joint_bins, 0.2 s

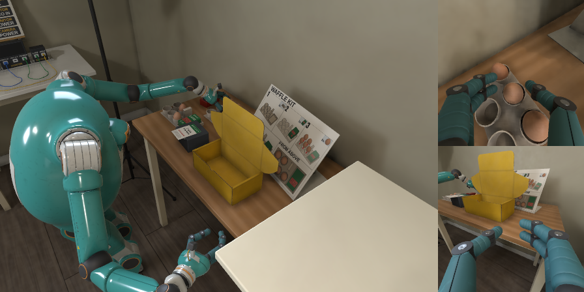R joints -2 30 65 94 111 -93 18, 306 -532 111, 81 57 -12, 58 -81 9, 28, tips 0 -23 145, 12 22 147, -12 22 147. L joints 60 34 -29 78 -147 58 -83, 723 158 73, 75 -21 -62, -42 -88 -21, 47, tips 0 33 146, 12 -31 147, -12 -31 147. Torso joints 470. Base. Camera 67 -1056 916, 35 70 -62, 89 -45 0

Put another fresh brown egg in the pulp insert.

128 128 128 128 128 128 128 57 128 128 128 128 128 128 128 128 128 125 126 127 125 125 123 128 96 128 128 128 128 128 128 128 128 128 128 128 128 128
